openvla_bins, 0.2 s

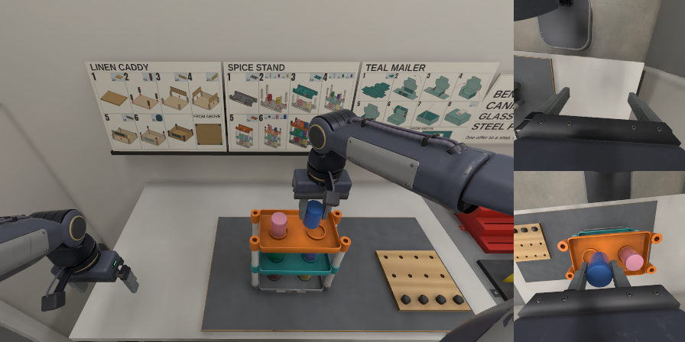R 132 100 562, -1 76 65, -100 -1 0, 41. L -347 270 558, 0 75 66, -100 0 0, 110. Base. Head 0 41. Camera 788, 0 -75 -66

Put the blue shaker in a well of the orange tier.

140 136 144 128 128 128 3 128 128 128 128 128 128 255 128 128 128 128 128
